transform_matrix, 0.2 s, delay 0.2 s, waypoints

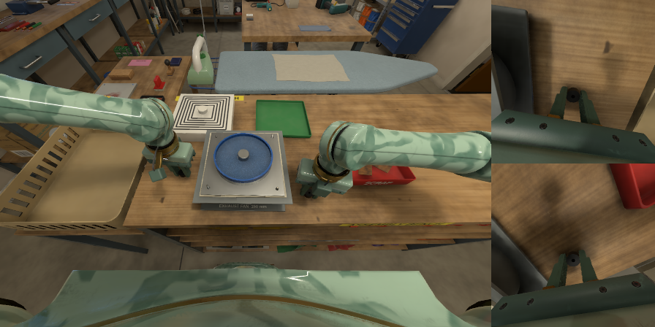R 344 -179 15, 0 0 -100, -29 -96 0, 23. L 409 193 15, 0 0 -100, 12 99 0, 23. Base. Camera 158 0 447, 55 0 -84, 0 -100 0
right matrix: 0.956 -0.293 -0.004 0.344 -0.293 -0.956 -0.001 -0.179 -0.004 0.002 -1.000 0.015; gripper: 0.023
left matrix: -0.993 0.119 0.001 0.409 0.119 0.993 0.002 0.193 -0.001 0.002 -1.000 0.015; gripper: 0.023
base: 0.000 0.000 0.000

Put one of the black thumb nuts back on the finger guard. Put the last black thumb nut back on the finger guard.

right matrix: 1.000 0.023 -0.003 0.357 0.023 -1.000 0.001 -0.170 -0.003 -0.001 -1.000 0.082; gripper: 0.000
left matrix: -1.000 0.027 0.003 0.402 0.027 1.000 0.001 0.184 -0.003 0.001 -1.000 0.085; gripper: 0.000
